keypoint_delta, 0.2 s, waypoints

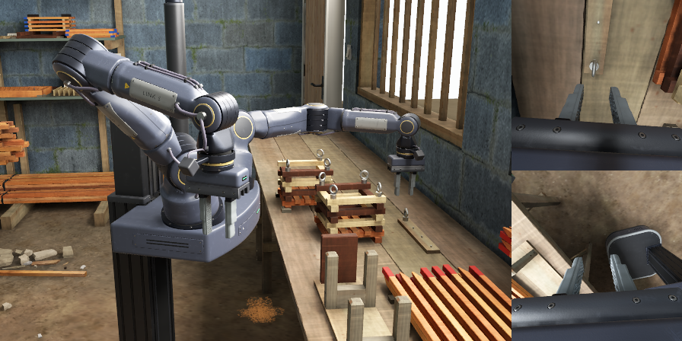R -74 388 989, 0 100 0, -91 0 41, 38. L 485 562 1759, -1 100 0, -100 -1 -10, 36. Base. Camera 670, 0 27 96, 100 1 0

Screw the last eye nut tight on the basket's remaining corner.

R500500500 L508518497501500501501499501 B500500500
